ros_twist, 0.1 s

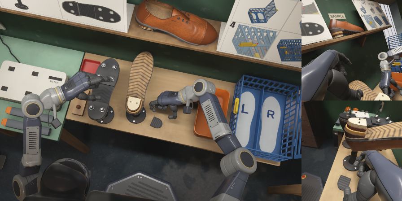R 455 66 100, -48 3 -87, 2 100 2, 37, tips 15 12 112, 15 83 113, 6 43 75, -10 40 67, -21 39 60. L 403 271 357, 41 -62 -67, -69 28 -67, 45, tips 15 -5 124, 15 -88 125, 6 -43 74, -9 -40 66, -21 -39 60. Base. Camera 140 -8 1407, 26 10 -96, 38 -93 0

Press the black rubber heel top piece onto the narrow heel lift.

right_twist: {linear: {x: -0.032, y: 0.026, z: -0.120}, angular: {x: -0.03, y: 0.05, z: -0.06}}
right_gripper: {position: 0.037}
right_thumb: {thumb_x: 0.000, thumb_y: 0.000, thumb_z: 0.000}
right_index: {index_x: 0.000, index_y: 0.000, index_z: 0.000}
right_middle: {middle_x: 0.000, middle_y: 0.000, middle_z: 0.000}
right_ring: {ring_x: 0.000, ring_y: 0.000, ring_z: 0.000}
right_little: {little_x: 0.000, little_y: 0.000, little_z: 0.000}
left_twist: {linear: {x: 0.000, y: 0.000, z: 0.000}, angular: {x: 0.00, y: 0.00, z: 0.00}}
left_gripper: {position: 0.045}
left_thumb: {thumb_x: 0.000, thumb_y: 0.000, thumb_z: 0.000}
left_index: {index_x: 0.000, index_y: 0.000, index_z: 0.000}
left_middle: {middle_x: 0.000, middle_y: 0.000, middle_z: 0.000}
left_ring: {ring_x: 0.000, ring_y: 0.000, ring_z: 0.000}
left_little: {little_x: 0.000, little_y: 0.000, little_z: 0.000}
cmd_vel: {linear: {x: 0.000, y: 0.000}, angular: {z: 0.00}}
